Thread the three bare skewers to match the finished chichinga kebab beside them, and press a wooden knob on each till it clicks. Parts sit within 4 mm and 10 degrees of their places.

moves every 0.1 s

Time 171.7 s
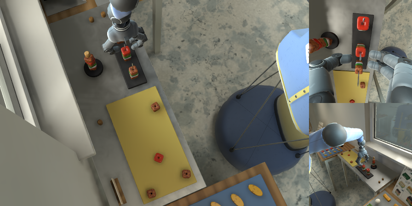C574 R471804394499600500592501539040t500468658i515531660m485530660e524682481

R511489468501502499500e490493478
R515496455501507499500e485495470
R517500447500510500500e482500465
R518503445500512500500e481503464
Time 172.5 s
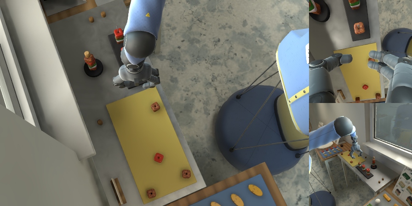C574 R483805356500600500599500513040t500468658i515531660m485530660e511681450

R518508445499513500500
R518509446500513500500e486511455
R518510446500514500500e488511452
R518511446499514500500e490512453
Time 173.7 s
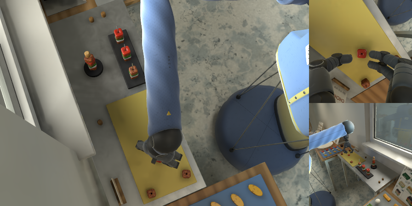C574 R504823291500600501592500462040t500468658i515531660m485530660e502699391

hold
hold
hold
R500508499
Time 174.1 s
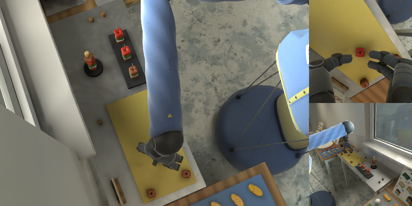C574 R504823291500600500592500462040t500468658i515531660m485530660e501699391

R500517500
R500522500
R500519500
R501513500
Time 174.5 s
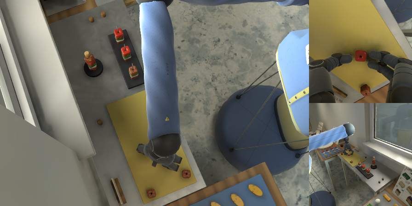C574 R504832291500600500592500462040t500468658i515531660m485530660e500705390

R501508499
hold
hold
Rt500505501i500497501m500497501
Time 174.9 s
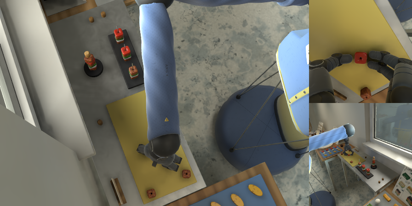C574 R504833291500600500592500462040t500468658i515530659m485530659e500706390

Rt500506501i500496501m500496501
hold
Rt500504500i500495500m500495500
Ri500495500m500495500
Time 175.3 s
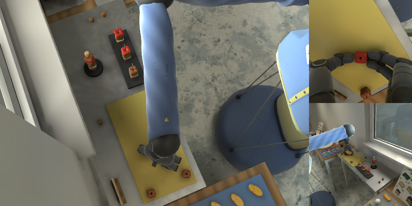C574 R504833291500600500592500462032t500473659i515527660m485527660e500706390

Ri500495500m500495500
Rt500498500i500500501m500495500
Rt500499499i500499500m500499500
Rt500502498i500499499m500499499
hold
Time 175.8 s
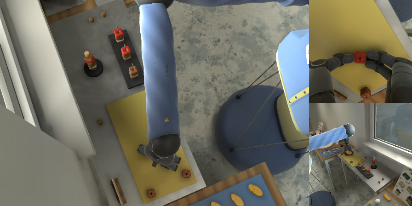C574 R504833291500600500592500462029t500472658i515524660m485523660e500706390

Rt500504499i500498500m500499500
Rt500503500m500498500
R501500500
R501495500
R501489500i500497500
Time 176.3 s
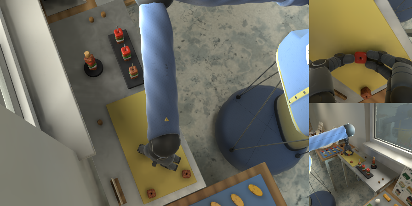C574 R503833291500600500592500462028t500474658i515524660m485523660e500706390

R501479501e502486503
R500471504e503480506
R497464513500497500500
R494462525500494500500
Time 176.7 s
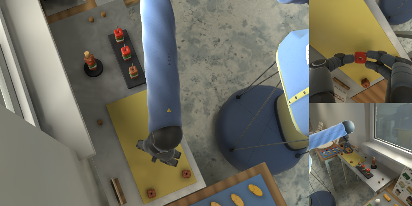C574 R503822293499600500593500463027t500474659i515524660m485523660e501698394

R489462534501490500500
R488465539501487499500
R488468542501486499500e507474542
R488470544501486500500e509474544
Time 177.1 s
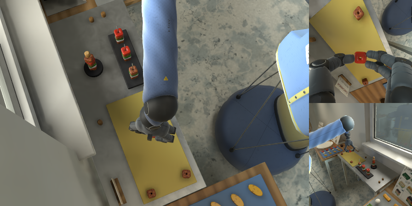C574 R497806312499600500598500483027t500474659i515524660m485523660e503686412

R488472545501486500500e509479544
R487475546501486499500e510483544
R485477547501486500500e511485545
R486479547501486500500e513486544
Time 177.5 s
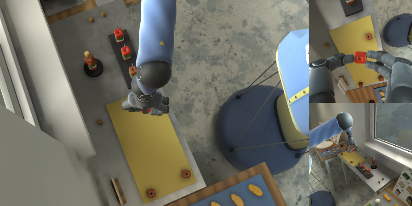C574 R491796332499600499600501504027t500474659i515524660m485523660e508677431

R486480548501486500500e514487543
R486481549501486500500e515489543
R487482549501486500500e516491542
R487484549501487500500e517493540
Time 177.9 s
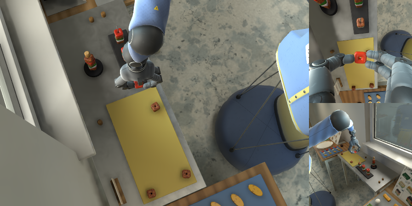C574 R485788354499600499597501525027t500474659i515524660m485523660e515672451

R486487549501488500500e517495539
R487490546501490500500e515498535
R490493536501493500500e511500526
R493496525e508500517
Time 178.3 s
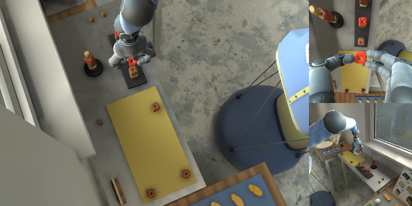C574 R480785370500600499593501537027t500474659i515524660m485523660e522670466

R496498514e504502509
R498498507501500500500
hold
R501498500
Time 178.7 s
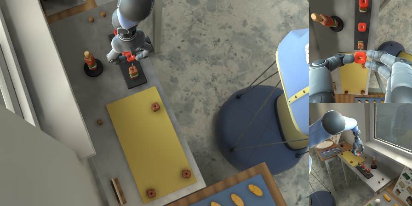C574 R478785375500600500593500537027t500474659i515524660m485523660e523670469

hold
hold
R502508499t500503499i500497498
R502519499500499500500
R501528500
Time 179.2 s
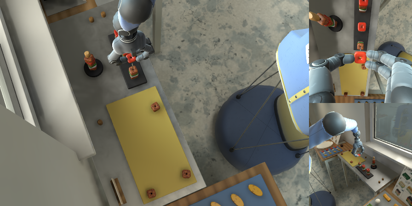C574 R478789375500600500593500538027t500474659i515523659m485523660e522672469

R501530500
R502524499
R502515499e496508500
R502509499
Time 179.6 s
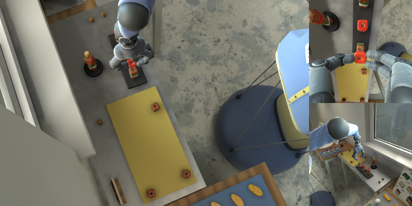C574 R478800375500600500593500538027t500474659i515523659m485523660e519678468

R502511499
R501521499
R500529499
R501527499
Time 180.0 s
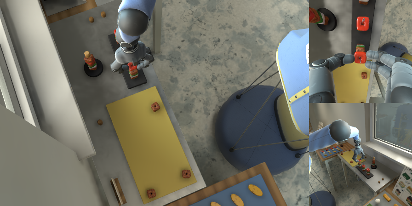C574 R478808375500600500593500538027t500474659i515523659m485523660e516683467

R501519500
R502509500
hold
R501498499
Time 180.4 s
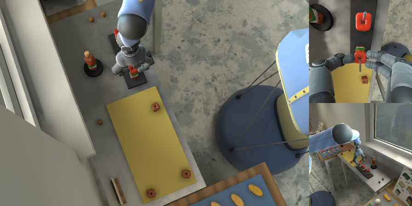C574 R479814375500600500593500538027t500474659i515523659m485523660e515687467

hold
hold
hold
Rt500501500i500499500
Rt500500499i500499500m500499500
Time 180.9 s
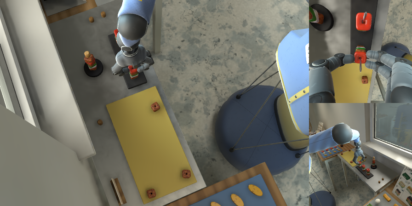C574 R478814375500600500593500538027t500474659i515523659m485523660e515686467

Rt500498500i500502500m500502500
Rt500497500i500503500m500503500
Rt500496500i500504500m500505500
Rt500496500i500505500m500506500
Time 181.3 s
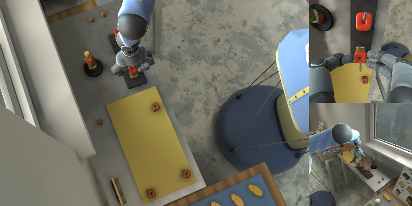C574 R478814375500600500593500538033t500471659i515526660m485526660e515686467

hold
hold
hold
hold
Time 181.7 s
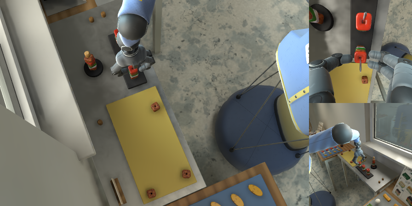C574 R478814375500600500593500538040t500468659i515530660m485530660e515686467

R501493499
R501483499e504490501
R502475499
R502472498
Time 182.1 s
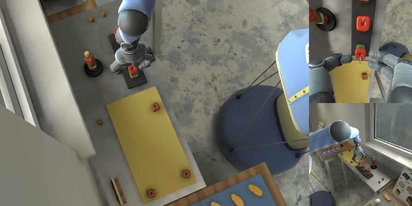C574 R479807375500600500593500538040t500468659i515530660m485530660e517682468

R505477492500499500500
R511486483
R518498472501498500500
R524509462501496500500e487501471
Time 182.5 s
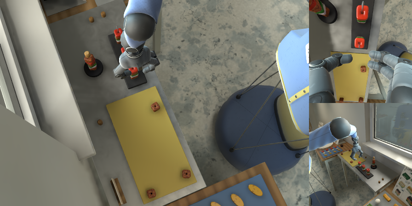C574 R482803368500600500592500540040t500468659i515530660m485530660e516679463

R527518457500495500500e484507466
R528522457500494500500e483512466
R527526460499495500500e483517467
R525529462499495500500e483521466
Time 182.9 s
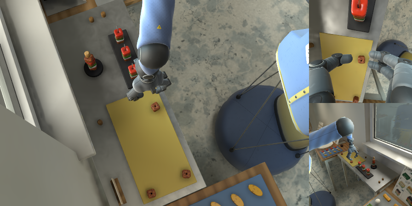C574 R495814349500600501588500547040t500468659i515530660m485530660e509683448

R520530469499496500500e486520471
R514525479499497500500e490518480
R508516489
hold
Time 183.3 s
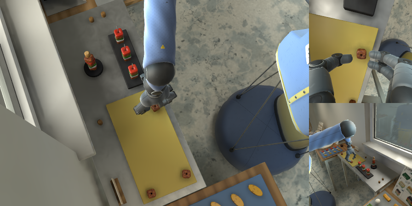C574 R500823341500600500586500550040t500468659i515530660m485530660e505689437

R502500499
R501498500500500500500
R501499499
R502504499500498500500
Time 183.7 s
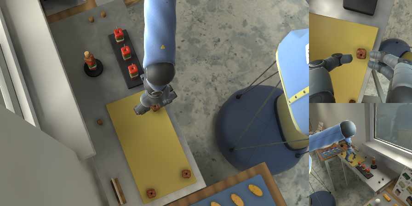C574 R500823341500600500586500550040t500468659i515530660m485530660e505690437

R503512499500495500500
R503517499500495500500
R502518499
R501513499
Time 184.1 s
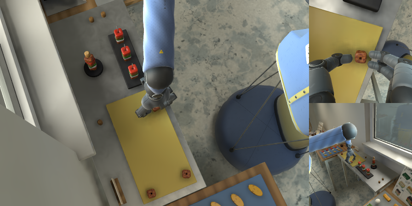C574 R500830341500600500583500555040t500468659i515530660m485530660e503694436

R501505499
hold
hold
R501499500t500508500i500496500m500495500
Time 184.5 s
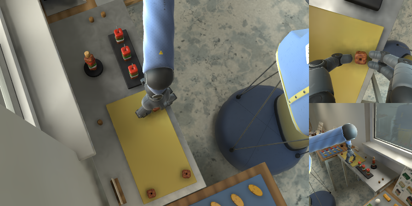C574 R500832341500600500583500555040t500468659i515530660m485530660e503695436

hold
Ri500496500
Ri500496501m500495501
Ri500496501
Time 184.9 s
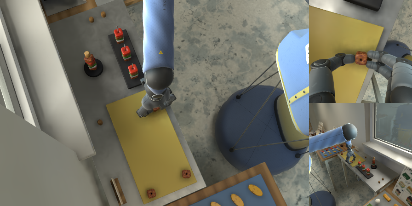C574 R500832341500600500583500555027t500475659i515525660m485525660e503695436

Rt500496500i500501500m500495500
Rt500499499i500500499m500499499
Rt500502498i500499498m500499498
Rt500504498i500497499
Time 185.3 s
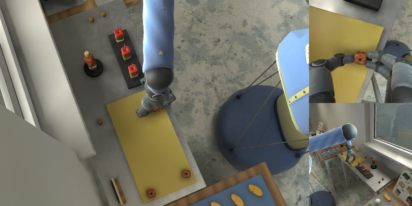C574 R500832341500600500583500555028t500474658i515525659m485523660e503695436

Rt500502499i500498499m500500499
Ri500498500m500499500
Rt500502500m500498500
R501496499i500498500
R501491499
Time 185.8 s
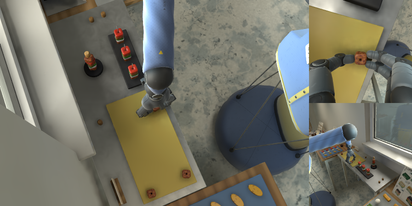C574 R500831341500600500583500555026t500475658i515524660m485523660e503695436

R501481500t500503499i500497499m500497499
R500470501e507480506
R498460505i500497499
R495454511500501500500t500503499i500497499
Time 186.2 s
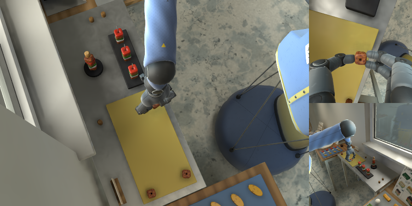C574 R500823342500600500583501555025t500475658i515523660m485523660e506687439

R491453519500503500500m500497499
R487457527501504500500t500504499i500496499
R484462532501504499500e518478532
R481467536501503499500m500496499
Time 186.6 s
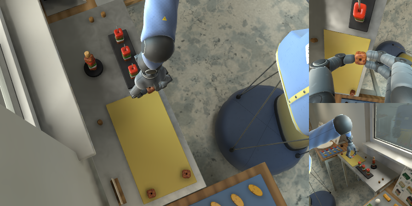C574 R494802353500600499586501551025t500476658i515523660m485523660e513677452

R480471538501503500500t500504498
R479475541501504500500
R479479543501504500500
R479483543501504500500e517497532
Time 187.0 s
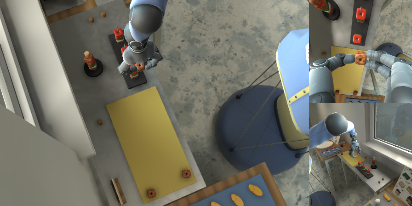C574 R486792368500600500588500547024t500476658i515523660m485522660e521673468

R478485544501504500500e517497530
R478487544501504500500e516499528
R477489545501504501500e515502527
R477491546501504501500e514504525
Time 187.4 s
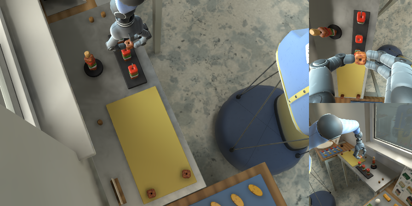C574 R475786390500600499591500541024t500476658i515523660m485522660e528672480

R478493545501503500500e512505522
R479494542501503500500e511505519
R482496536t500504499i500495498e508505515
R487497526501501501500e505504510
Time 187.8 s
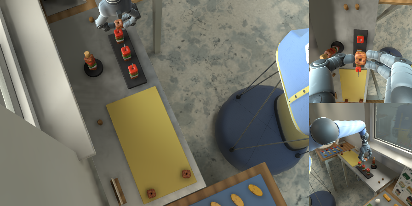C574 R465785408500600499593500537024t500476658i515523660m485522660e533674489

R492498516
R496498509
R498498504
hold
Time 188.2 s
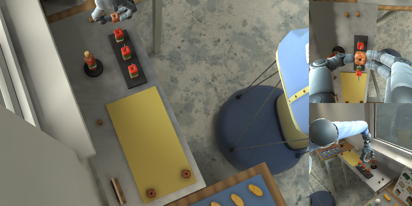C574 R463784414500600500593500537024t500476659i515522660m485522660e535674491

hold
hold
R501507499
R501516500500499500500
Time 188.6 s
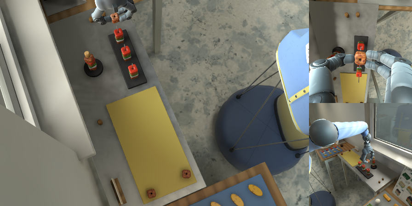C574 R462787414500600500593500537024t500475659i515522660m485522660e534675491

R502525500500498500500
R501527500
R501521500
R502512499e497507500
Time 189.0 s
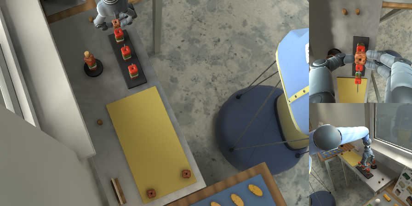C574 R462797414500600500592500539024t500475659i515522660m485522660e532681491

R502507499e498504500
R502509499e497506500
R501517499
R501524499
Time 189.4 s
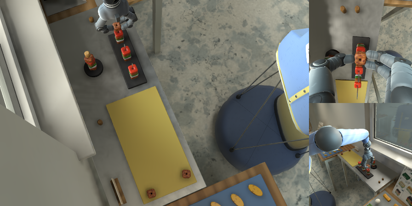C574 R462804414500600500592500539024t500475659i515522660m485522660e531682491

R501523500
R501516500
R501507499
hold
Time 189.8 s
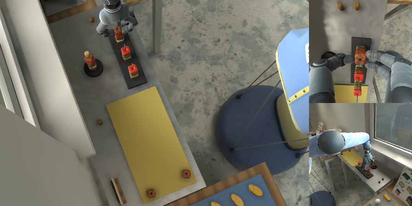C574 R462810414500600500592500539024t500476659i515522660m485522660e529687491

hold
Rt500503499i500497498m500498499
Rt500501500i500499500m500499500
Rt500499500i500501500m500501500
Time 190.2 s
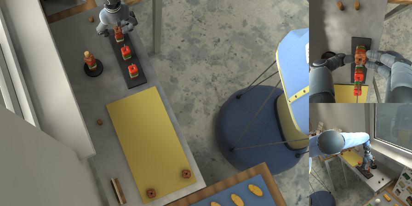C574 R462810414500600500592500539025t500475659i515523660m485522660e529687491

Rt500498500i500502500m500502500
Rt500497500i500503500m500503500
Rt500496500i500504500m500504500
Rt500494500i500506500m500507500
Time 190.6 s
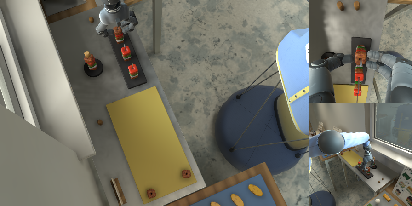C574 R462810414500600500592500539033t500471659i515527660m485526660e529687491

Rt500496500m500505500
hold
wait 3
R502497499
R502488499
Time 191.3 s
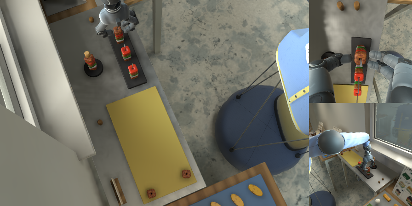C574 R462810414500600500592500539040t500468659i515530660m485530660e529687491

R501478498
R502472492e503487496
R505472484e500485491
R508476469e493487482
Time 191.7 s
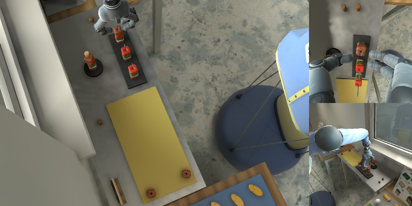C574 R463801412499600500592501539040t500468659i515531660m485530660e530681490

R510480455e487489474
R512487447e483492469
R513492445500501500500e482495467
R513497445e481498465
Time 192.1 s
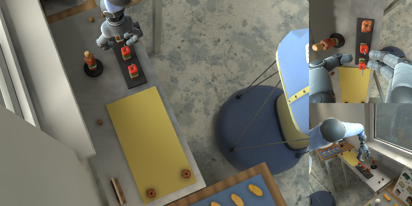C574 R468794390499600501593500538040t500468659i515531660m485530660e524676477

R513500445e481500464
R513501444499501500500e481501462
R513503445e481504462
R513505445e482505460
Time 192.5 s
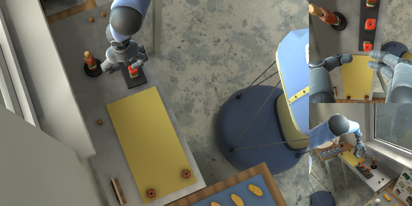C574 R472795370499600501593500537040t500468659i515531660m485530660e516676460

R513506445e483505458
R514507445499501500500e484507458
R514507445e485508457
R513508445e486509456
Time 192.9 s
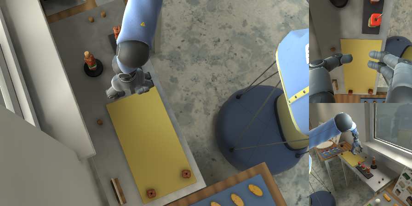C574 R478799344500600500593500536040t500468659i515531660m485530660e510677440

R513509446499501500500e488510454
R513510446
R513510445
R513510446500501500500
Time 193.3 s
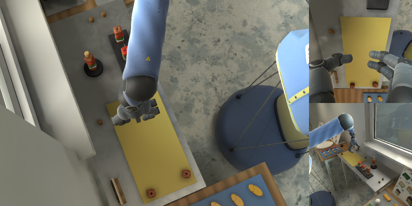C574 R483803320500600500594500535040t500468659i515531660m485530660e505681420

R513511446e494513451
R513513446e496514450
R513513446499500501500e499513451
R513513447499501501500
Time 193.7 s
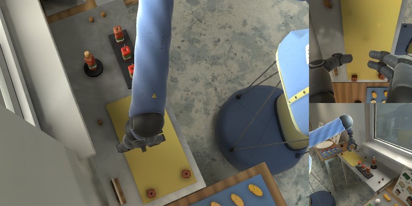C574 R488809298500600501594500534040t500468659i515531660m485530660e504686397

R513513447
R512515447
R513516448
R513517448499501501500e509517449
